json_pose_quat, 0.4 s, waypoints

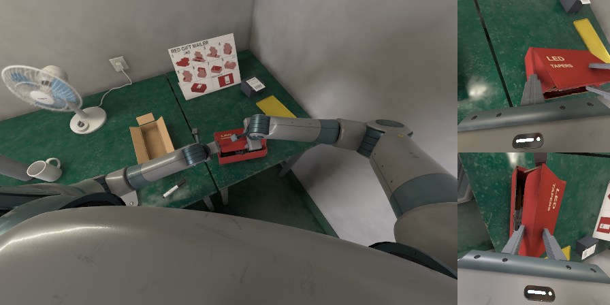R 562 -4 141, 36 13 -92, 86 33 39, 50. L 521 146 94, 59 -13 -80, 32 -87 38, 0. Base. Camera 116 11 831, 47 8 -88, 16 -99 0
{"right": {"position": [0.562, -0.004, 0.141], "rotation": [0.114, 0.557, 0.807, 0.160], "gripper": 0.050}, "left": {"position": [0.521, 0.146, 0.094], "rotation": [0.140, 0.922, 0.218, 0.288], "gripper": 0.000}, "base": [0.000, 0.000, 0.000]}

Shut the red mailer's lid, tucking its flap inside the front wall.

{"right": {"position": [0.553, -0.008, 0.118], "rotation": [0.151, 0.549, 0.794, 0.215], "gripper": 0.053}, "left": {"position": [0.521, 0.145, 0.089], "rotation": [0.137, 0.923, 0.218, 0.285]}}
